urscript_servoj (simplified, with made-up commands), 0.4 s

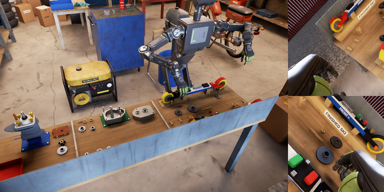R joints 20 70 -30 111 59 -54 19, 454 -341 107, -1 1 -100, 97 26 -1, 48, tips 20 14 124, 21 77 125, 4 77 125, -13 77 122, -28 79 109. L joints 44 82 -41 132 68 -65 35, 401 288 224, 0 -1 -100, -96 27 -1, 23, tips 15 -21 125, 15 -73 126, 6 -43 74, -10 -40 66, -21 -39 59. Torso joints 440. Base. Camera 1495 -1088 1089, -71 29 -64, 37 93 1
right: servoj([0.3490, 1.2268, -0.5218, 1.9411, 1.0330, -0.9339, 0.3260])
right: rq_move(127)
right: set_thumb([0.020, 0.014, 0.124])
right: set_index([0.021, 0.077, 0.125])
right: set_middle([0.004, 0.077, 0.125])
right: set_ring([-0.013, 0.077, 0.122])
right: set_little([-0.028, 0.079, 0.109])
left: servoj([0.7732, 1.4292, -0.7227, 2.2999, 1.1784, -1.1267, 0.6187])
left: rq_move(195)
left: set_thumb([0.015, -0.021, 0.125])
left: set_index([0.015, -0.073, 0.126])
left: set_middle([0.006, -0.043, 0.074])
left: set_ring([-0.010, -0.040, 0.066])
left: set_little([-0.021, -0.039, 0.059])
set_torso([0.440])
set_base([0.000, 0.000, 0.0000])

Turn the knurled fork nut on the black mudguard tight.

right: servoj([0.3416, 1.2496, -0.5132, 1.9036, 1.0801, -0.9031, 0.2690])
right: rq_move(155)
right: set_thumb([0.013, 0.025, 0.123])
set_base([0.000, 0.000, -0.0001])
